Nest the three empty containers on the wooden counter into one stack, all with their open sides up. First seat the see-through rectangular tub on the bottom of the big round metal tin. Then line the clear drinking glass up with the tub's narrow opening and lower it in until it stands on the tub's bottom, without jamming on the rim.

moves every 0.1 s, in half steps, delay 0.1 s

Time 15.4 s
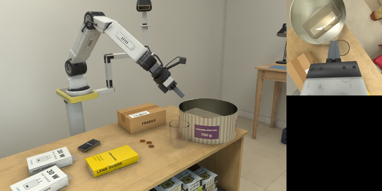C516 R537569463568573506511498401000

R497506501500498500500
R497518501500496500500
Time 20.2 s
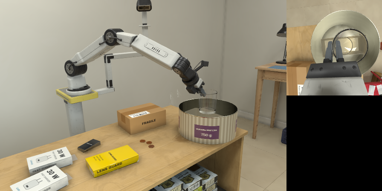C516 R565578493556574537561495421008

hold
R499502497
R497506497497500501500
R496510499
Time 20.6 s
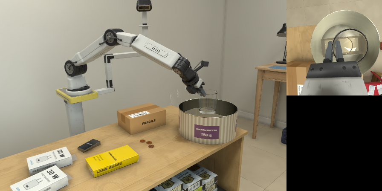C516 R565578493556574537561494421008

R498514499
R500520500
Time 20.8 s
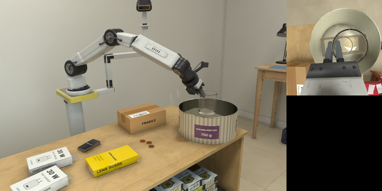C516 R564579493555575536561494421008

R500524500
R500530500
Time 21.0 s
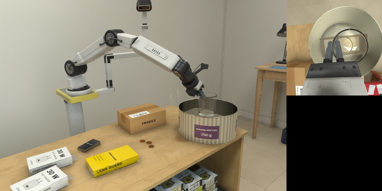C516 R564581493555575536561494421008

R500536500
R500540500
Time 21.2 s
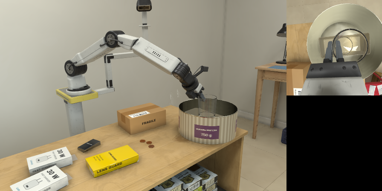C516 R564584493555575536561494421008

R500538500
R500538500
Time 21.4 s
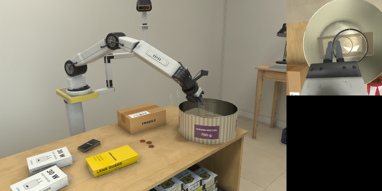C516 R564589493555575536561494421008

R500534500
R501528498
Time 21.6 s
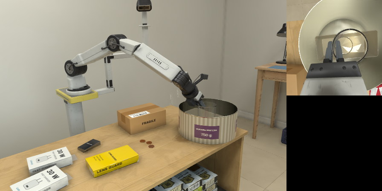C516 R564593493555575537561494421008

R501522498
R500514500
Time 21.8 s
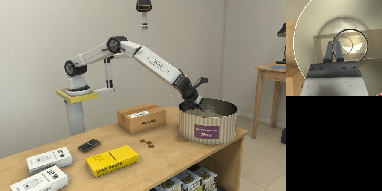C516 R564596493555575536561494421008

R498510499
R500506500
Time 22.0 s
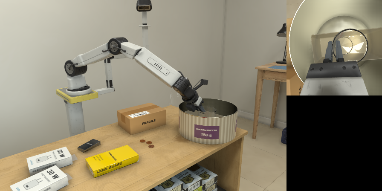C516 R564598493555575536561494421008

R500504500
hold
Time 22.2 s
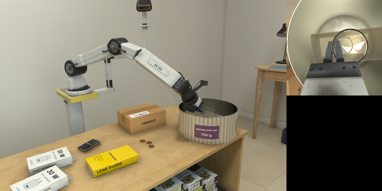C516 R564599493555575536561494421008

hold
R500502500500500500518
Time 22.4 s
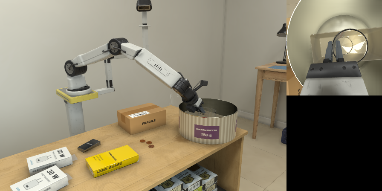C516 R564599493555575536561494421008

hold
hold
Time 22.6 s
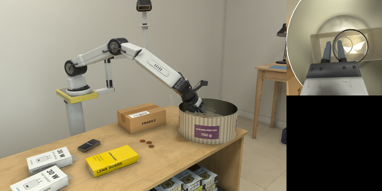C516 R564599493555575536560494421025

hold
R500496500
R500486500
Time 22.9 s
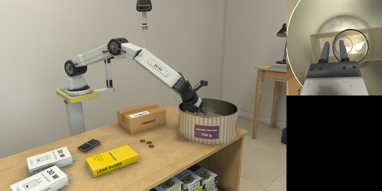C516 R564599493555575536561494421026

R500468500
R500448500
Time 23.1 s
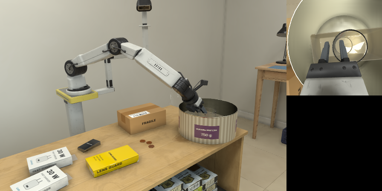C516 R564598493555575536560494421026

R494430500
R485414499
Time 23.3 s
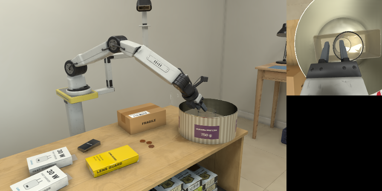C516 R564593493555575536561494421026

R469410498500500500540
R452412498500500500540
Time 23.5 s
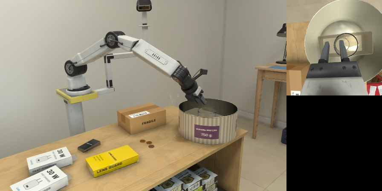C516 R563584493555575536560494421026

R441418499500500500538
R437424499
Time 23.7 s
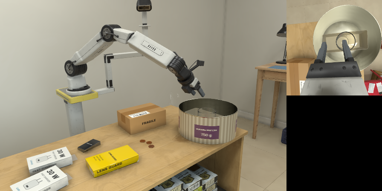C516 R558575492555575536560494420052

R441436499
R452450498
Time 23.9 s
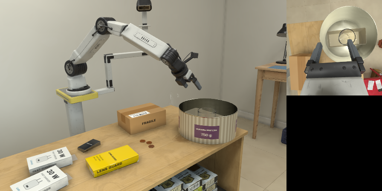C516 R551566492556575536560494420068

R466464499
R477476498
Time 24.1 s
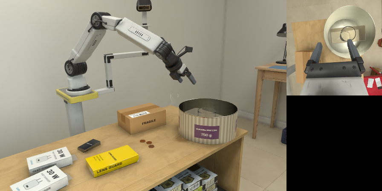C516 R546561492556575536560494420068

R487486500
R494492500
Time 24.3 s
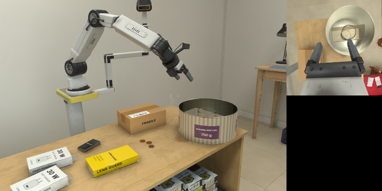C516 R543558492556575536560494420068

R496494499
R498498499
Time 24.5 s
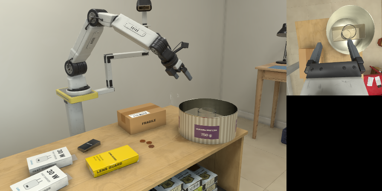C516 R543557492555575536560494421068

hold
hold
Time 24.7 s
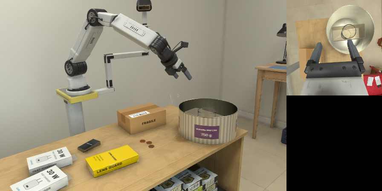C516 R542557492555575536560494421068

hold
hold
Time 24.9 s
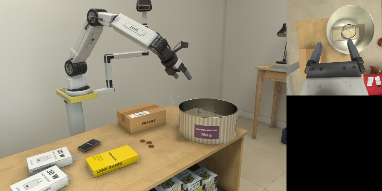C516 R542557492555575536560494421068

hold
hold
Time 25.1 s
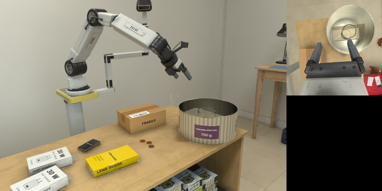C516 R542557492555575536560494421068

hold
hold
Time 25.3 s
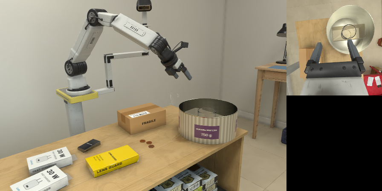C516 R542557492555575536560494421068

done
